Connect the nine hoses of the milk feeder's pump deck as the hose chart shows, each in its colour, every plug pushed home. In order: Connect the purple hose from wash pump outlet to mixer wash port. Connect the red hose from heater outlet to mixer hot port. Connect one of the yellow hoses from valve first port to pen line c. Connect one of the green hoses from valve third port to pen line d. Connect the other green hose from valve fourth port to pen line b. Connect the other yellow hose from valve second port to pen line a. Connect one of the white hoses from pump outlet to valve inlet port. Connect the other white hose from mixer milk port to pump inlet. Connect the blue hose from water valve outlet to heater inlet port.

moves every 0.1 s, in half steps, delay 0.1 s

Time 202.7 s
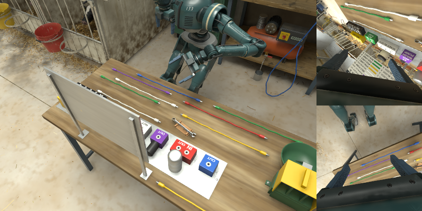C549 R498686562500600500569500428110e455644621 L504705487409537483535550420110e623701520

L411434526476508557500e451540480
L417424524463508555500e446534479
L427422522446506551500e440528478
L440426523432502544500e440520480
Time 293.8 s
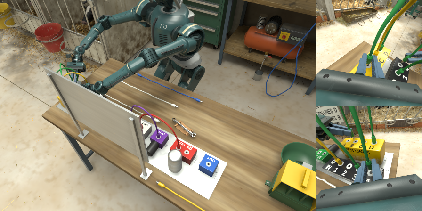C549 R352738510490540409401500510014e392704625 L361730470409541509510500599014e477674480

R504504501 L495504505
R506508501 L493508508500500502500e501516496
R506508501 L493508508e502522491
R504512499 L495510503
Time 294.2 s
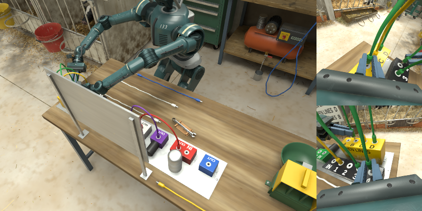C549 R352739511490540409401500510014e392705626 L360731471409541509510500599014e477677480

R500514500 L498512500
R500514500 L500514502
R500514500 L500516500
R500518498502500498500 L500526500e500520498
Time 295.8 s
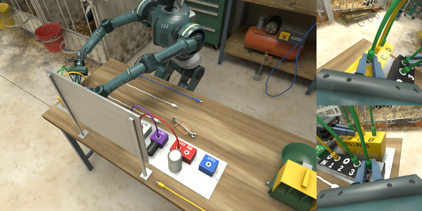C549 R353745510491540409401500510014e394711623 L359738471409541510511500599015e475686481

R502526500506498499500 L502522502499500496500
R502512500504500499500 L502510502499500496500
R502500500502500500500 L502498502500500498500
R502496500 L502494502
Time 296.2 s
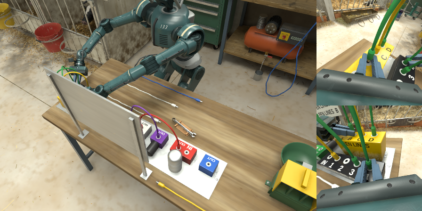C549 R353745510491540409401500510014e393710625 L359738471409540509510500600014e477685478

L502492502
hold
hold
hold
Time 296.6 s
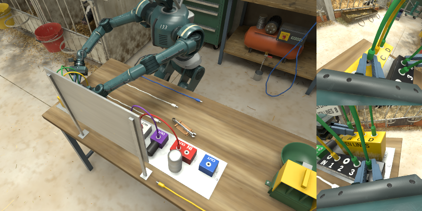C549 R353745510491540409401500510014e393710625 L360737471409540509510500599014e477684478

hold
hold
L502502500
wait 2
R502494500
R502488500498500500500
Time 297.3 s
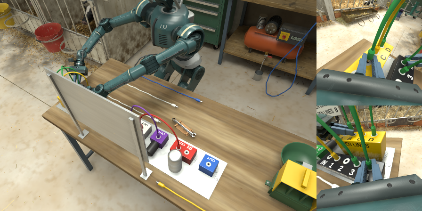C549 R353745510491541409401500510014e393709625 L360737471409540509510500600014e477684478

R502480500496500501500 L500498500
R500470498 L500494500
R500462498494500501500 L502492502
R500450498 L504490501
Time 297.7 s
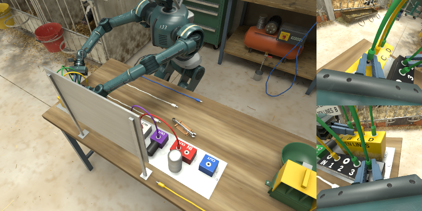C549 R353745510491541409401501510014e393709625 L359737471409541509510500599014e477683478

R500440500 L504484501
R503438512497500503500 L512474499
R506474527506498499500 L523474495
R504468548 L548470494502500498500
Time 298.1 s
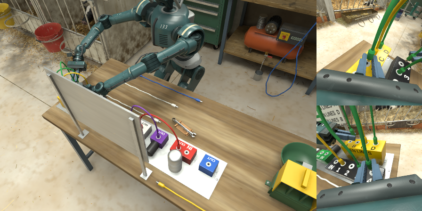C549 R353735512490540409401499510014e392704627 L361733471409540509510500600014e478681477

R509454568 L571462495
R508438576 L585456498
R509430568e513454567 L590456507
R506440556e514458556 L588462528
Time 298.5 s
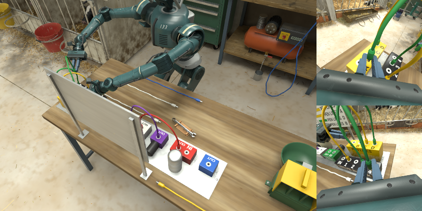C549 R354724526491541409401500510014e393697641 L377724470409541508509500600014e493673466

R506454546e513476542 L583472551500502500500
R504476536e514494534 L573486570
R502490526 L565494582
R501500522 L562496585
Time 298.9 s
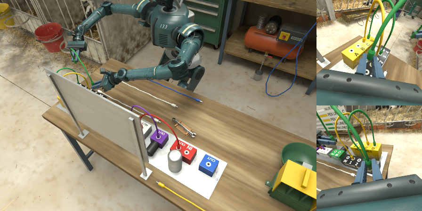C549 R356715536491541409400500510014e396691651 L394719482409541509510500600014e512675456

R501498522502500502500 L561496583500502498500e525524491
R503498522508494508500 L566498569494504493500e521492495
R502500520511488514500 L570502548491506486500e524462499
R501502514516482517500 L563506515487508478500
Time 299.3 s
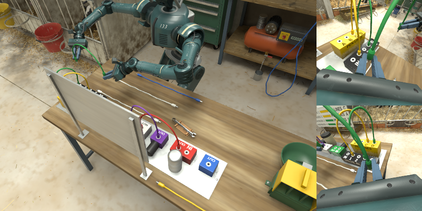C549 R356715541493545411400494505014e398691655 L410719500412546509512503599014e520677454

R504504507519480520500 L551508489484510475500
R504506501521480522500 L548510475482510473500
R506508501523480522500 L549510471484510473500
R511510502523480522500 L549510471484508473500
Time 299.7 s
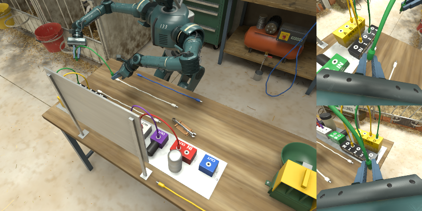C549 R357716542497556417402480490014e397689653 L420720497421561509520511597014e524666455

R510512500523480520500 L551512470484508473500e528476506
R512514499525480519500 L552516474486508472500e528498498
R516516497527482519500 L554518474488508472500e527510494
R518518496527482519500 L554518474486508472500
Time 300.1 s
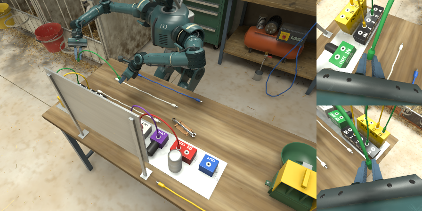C549 R359719542499570428409469471014e395686648 L431723491436577506528517594014e531660457

R518522496526482517500 L554520474485508470500
R518524496526484517500 L554522474487508470500
R518526496528484516500 L552524476488508472500
R520528496530484516500 L552528476488506472500
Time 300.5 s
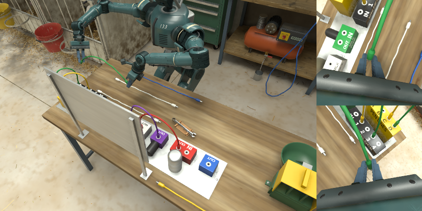C549 R363724542497583444419465453014e393683642 L443727485455589501538518591014e535660457

R520532496530486516500 L550530475487506470500e499510496
R519536494530486516500 L548532477489506470500
R519538494530486516500e494484456 L546534478489504470500
R518540496530488516500 L544538478489504470500e483508498
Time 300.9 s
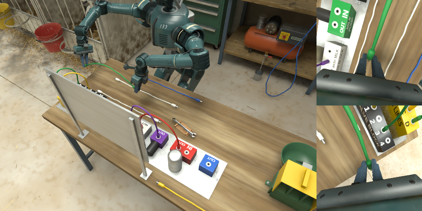C549 R368733540491594466431469435014e391680631 L456735480478597494547516587014e535662456

R516542497532490516500 L541540483490504472500e478520495
R515548495532490514500 L537542484489504470500e469514497
R515548495532492514500 L533544484489502470500e461506500
R512548497529494512500 L528544488492502473500e461518500
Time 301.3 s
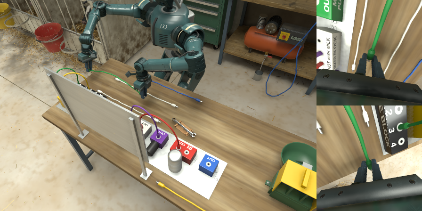C549 R371743539482598488439479424014e391678619 L464745476501599487552511585014e528664455

R508542498525496511500 L520538489493502477500e467528497
R506534499521496510500 L515532493494502481500
R504526499516496507500 L509526496495502487500
R502524500513498505500 L508522498495500489500
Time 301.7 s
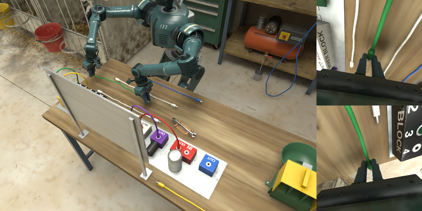C549 R373751539475597504443488419014e392680609 L468753475516597482554506584014e522669455

R504526499513498505500 L506522499495500487500
R502526500514498507500 L503524497497500486500
R500528500514500507500 L504526499497500488500
R500526500513500505500 L502524498495500489500
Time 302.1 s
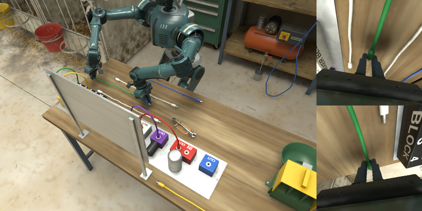C549 R373757539470594513444494418014e393682603 L469758474525595480555503584014e515671456

R500526502513498505500 L502524498495502489500e474520504
R500526500513498505500 L502522500497502488500e476528503
R500520500511500504500 L502520500498500490500e482528502
R500512500507500503500 L500512500499500494500
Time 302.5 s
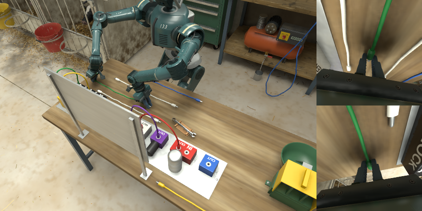C549 R373762539466591523444500417014e395685596 L470763474534591477556500583014e510676457

hold
R502500500
hold
L500500500
hold
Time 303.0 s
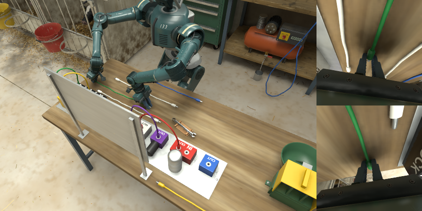C549 R373762539466591523444500417014e395685596 L470764474534591477556500583014e509677457

L500500500500500500514
hold
hold
hold
hold
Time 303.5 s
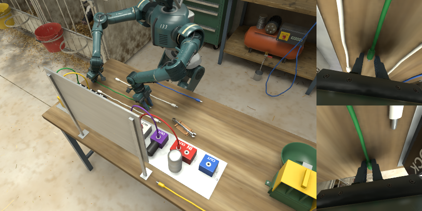C549 R373762539466591523444500417014e395685596 L470764474534591477556500583028e509677457

hold
L489496506
L481496514498500498500
L481502514
L488510509
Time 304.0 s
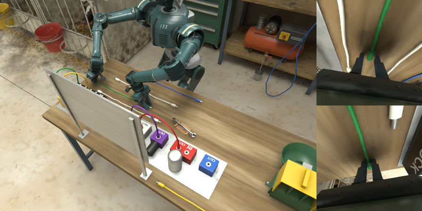C549 R373762539466591523444500417014e395685596 L468763475535591477556500583028e507677458

L495510503
hold
hold
L498506500502500502472
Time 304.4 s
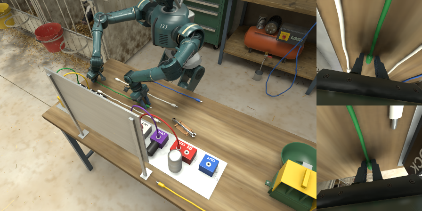C549 R373762539466591523444500417014e395685596 L466764477535590476556500583028e504677459

hold
hold
hold
hold
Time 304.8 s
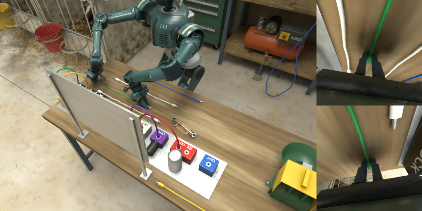C549 R373762539466591523444500417014e395685596 L465764476535591476555500583015e504677459

hold
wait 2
R500486500491500498500 L500490502504500507500
R500470498484500493500 L499474504506500517500
R500454500477502489500 L497454503509500525500
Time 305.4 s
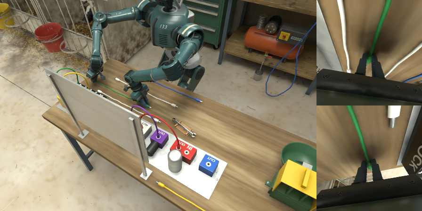C549 R373760539467592519444498417014e394684597 L465762477531592478556501583014e506677458

R500448500473504488500 L495444503510498528500
R498444500468504486500 L489440505511498532500
R496444499468504486500 L483440508511498532500
R490444502468506484500 L478440511511498532500
